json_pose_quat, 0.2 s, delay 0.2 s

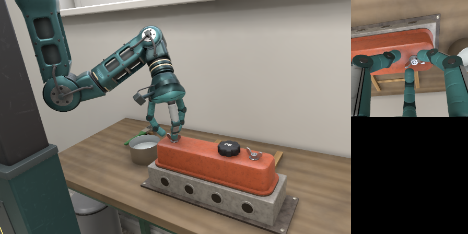R 199 -227 184, 0 -2 -100, 67 74 -1, 33, tips 0 -25 152, 21 12 153, -21 12 153. Base. Camera -377 -603 498, 79 49 -37, 49 -87 -10
{"arm": {"position": [0.199, -0.227, 0.184], "rotation": [0.005, 0.358, 0.934, -0.007], "gripper": 0.033, "thumb": [0.000, -0.025, 0.152], "index": [0.021, 0.012, 0.153], "middle": [-0.021, 0.012, 0.153]}, "base": [0.000, 0.000, 0.000]}

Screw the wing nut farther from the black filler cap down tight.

{"arm": {"position": [0.212, -0.221, 0.183], "rotation": [0.005, 0.091, 0.996, -0.004], "gripper": 0.025, "thumb": [0.000, -0.021, 0.153], "index": [0.018, 0.011, 0.153], "middle": [-0.018, 0.010, 0.153]}}
